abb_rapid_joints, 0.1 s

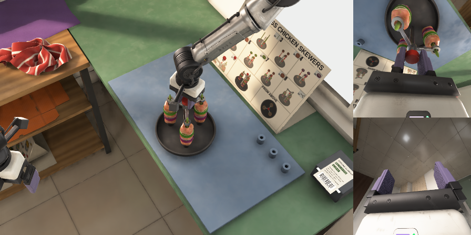R joints 75 5 -89 63 -103 83 -122, 598 20 395, 0 0 -100, 0 100 0, 94. L joints 27 76 -94 123 30 -51 -136, 185 373 203, 0 0 -100, -45 -89 0, 30. Torso joints 634. Base. Camera 917 436 1219, -54 -7 -84, -13 99 0
T_ROB_R: MoveAbsJ [75.1,5.5,-89.1,63.2,-103.0,82.9,-121.6], vmax, fine, tool0;
T_ROB_R: g_MoveTo 94.0;
T_ROB_L: MoveAbsJ [26.6,75.8,-93.8,123.0,30.3,-50.9,-135.8], vmax, fine, tool0;
T_ROB_L: g_MoveTo 30.3;
Set_torso [634.2];
Set_base [0.0,0.0,0.0];

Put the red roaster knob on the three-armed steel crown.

T_ROB_L: MoveAbsJ [29.2,75.7,-96.8,122.9,30.0,-50.5,-156.6], vmax, fine, tool0;
T_ROB_L: g_MoveTo 22.5;
